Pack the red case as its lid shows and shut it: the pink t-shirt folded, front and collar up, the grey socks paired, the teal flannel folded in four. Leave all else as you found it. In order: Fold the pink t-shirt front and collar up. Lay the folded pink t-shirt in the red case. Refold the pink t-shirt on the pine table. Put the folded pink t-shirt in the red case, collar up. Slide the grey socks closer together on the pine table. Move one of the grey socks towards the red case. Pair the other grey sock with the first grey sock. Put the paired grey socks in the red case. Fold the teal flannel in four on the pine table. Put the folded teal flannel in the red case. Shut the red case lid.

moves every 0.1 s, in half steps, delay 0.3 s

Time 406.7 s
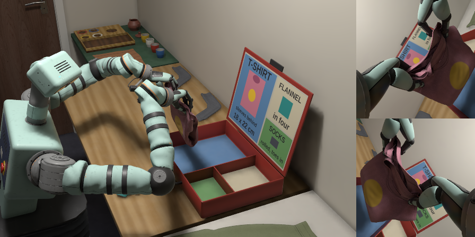C530 R502705613540590517562460567000t513533605i518545606m504544605e480717530 L489705645540590517409540504002t514470605i518454606m504456606e410702695

R491530494498500508500 L489530495496500507500
R489536493496500509500 L487536493497500510500
R487538493496500509500 L489538493497500510500
R491538496496500509500 L491538496496500509500
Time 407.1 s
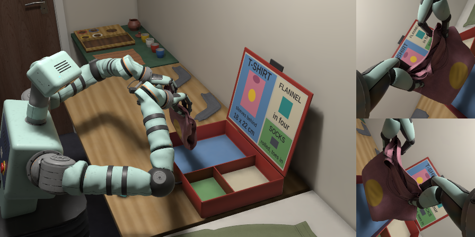C530 R501710612536592515564464568000t513533605i518545606m504544605e480719529 L488710644536592515407536503002t514470605i518454606m504456606e410703696

R495536497496500509500 L493536496496500509500
R497534497496500509500 L494532498497500510500
R496532499496500507500 L496532499497500510500
R498530499498500508500 L498532499496500507500
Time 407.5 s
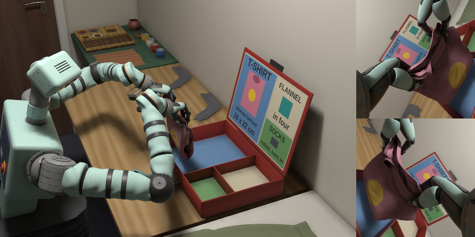C530 R499719611529595512566471569000t513533605i518545606m504544605e479722527 L486719643529595512404529502002t514470605i518454606m504456606e409707696

R498532499498500508500 L500530500496500507500
R498530499496500507500 L498530499498500508500
R498526499496500507500 L498528501498500508500
R498522499498500508500 L498522501496500507500
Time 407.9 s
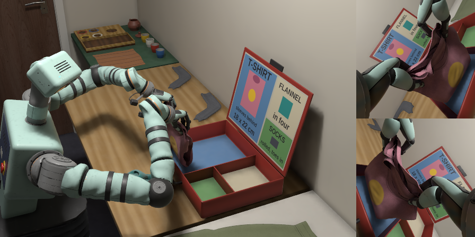C530 R499727611523597510567476570000t513533605i518545606m504544605e478726526 L486727643523597510403523502002t514470605i518454606m504456606e410710696

R500516500498500506500 L500516500496500507500
R508510502497500505500 L508512502498500506500
R517508506497500505500 L516508508499500504500
R530506512498500506500e498512522 L529504514497500503500
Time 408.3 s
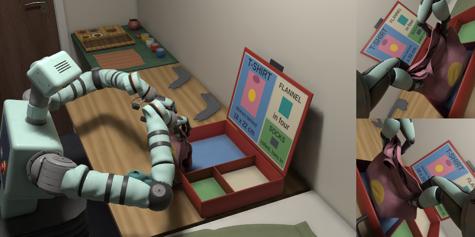C530 R499733611518598508568482571000t513533605i518545606m504544605e478729526 L486733643518598508402518501002t514470605i518454606m504456606e410713696

R541504517499500504500 L541502517497500503500
R543504519497500503500 L544504520499500504500
R541504517499500504500 L541504517499500504500
R538506514499500504500 L537506516499500504500
